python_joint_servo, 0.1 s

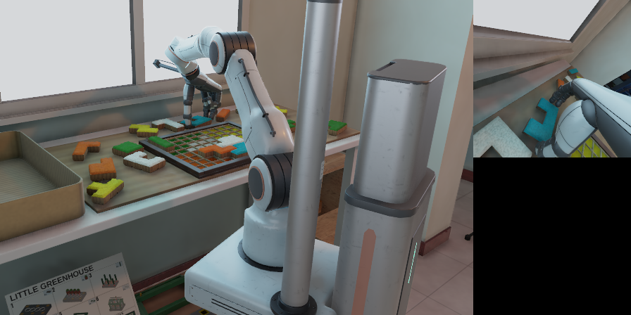R joints 34 45 60 -55 68 52, 647 -518 44, -1 0 -100, 0 -100 0, 104, tips 22 4 177, 34 130 178, 9 130 178, -14 57 94, -30 55 85. Torso joints 360. Base. Camera -340 865 570, 47 -80 -37, -85 -52 4
arm.servo_j([0.596, 0.784, 1.043, -0.953, 1.195, 0.899])
arm.gripper.move(0.104)
arm.move_thumb(0.022, 0.004, 0.177)
arm.move_index(0.034, 0.130, 0.178)
arm.move_middle(0.009, 0.130, 0.178)
arm.move_ring(-0.014, 0.057, 0.094)
arm.move_little(-0.030, 0.055, 0.085)
torso.move(0.360)
base.move(0.000, 0.000, 0.000)

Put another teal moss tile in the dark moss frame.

arm.servo_j([0.597, 0.786, 1.054, -0.954, 1.182, 0.913])
arm.gripper.move(0.097)
arm.move_thumb(0.022, 0.008, 0.177)
arm.move_index(0.034, 0.126, 0.178)
arm.move_middle(0.009, 0.126, 0.178)
